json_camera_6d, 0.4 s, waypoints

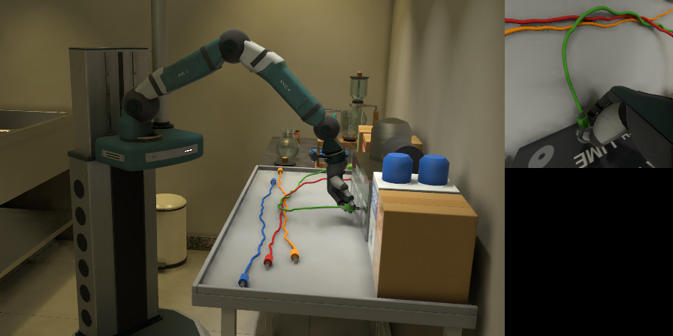R 283 111 1592, 48 77 -42, -14 54 83, 7, tips 17 32 124, 16 61 125, 7 46 63. Base. Camera 540, 2 -97 -24
{"arm": {"position": [0.283, 0.111, 1.592], "rotation": [-0.867, 0.336, -0.368, -0.143, 0.539, 0.830], "gripper": 0.007, "thumb": [0.017, 0.032, 0.124], "index": [0.016, 0.061, 0.125], "middle": [0.007, 0.046, 0.063]}, "base": [0.000, 0.000, 0.000]}

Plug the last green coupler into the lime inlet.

{"arm": {"position": [0.292, 0.110, 1.591], "rotation": [-0.865, 0.344, -0.366, -0.136, 0.539, 0.831], "gripper": 0.000, "thumb": [0.019, 0.065, 0.109], "index": [0.022, 0.030, 0.109], "middle": [0.007, 0.046, 0.063]}, "base": [0.000, 0.000, 0.000]}
